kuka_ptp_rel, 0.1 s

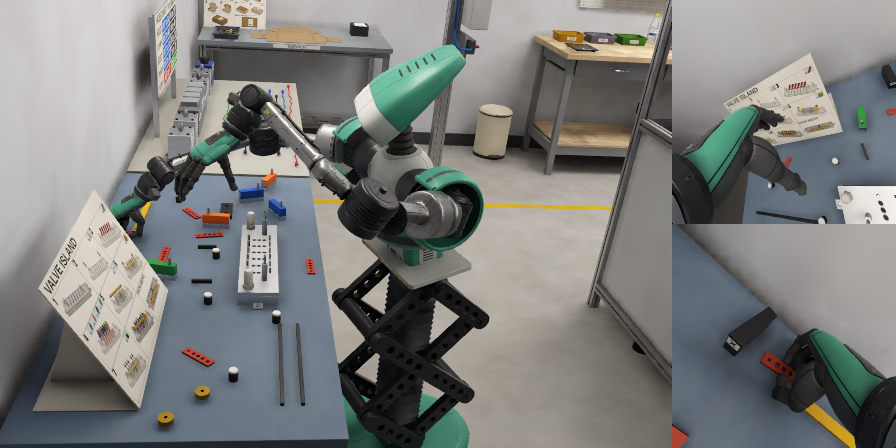R joints 96 49 -96 67 69 -51 40, 692 -351 -3, 0 1 -100, 98 -20 0, 7, tips 18 30 106, 18 61 108, 6 43 71, -10 40 63, -21 39 57. L joints 116 25 -70 84 70 -98 55, 569 54 302, 0 0 -100, -100 0 0, 96, tips 15 12 123, 21 -106 124, 4 -106 125, -13 -107 122, -28 -104 102. Torso joints 215. Base. Camera 925 1389 897, -40 -80 -44, -91 42 7

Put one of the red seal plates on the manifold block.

R: PTP_REL {A1 0.45, A2 0.17, A3 0.30, A4 0.27, A5 0.16, A6 -0.68, A7 -0.24}
R: GRIP(0.0)
R: SET_index({index_x 0.3, index_y -1.7, index_z -1.0})
R: SET_ring({ring_x 0.1, ring_y -0.3, ring_z -0.9})
R: SET_little({little_x -0.5, little_y -1.0, little_z -0.8})
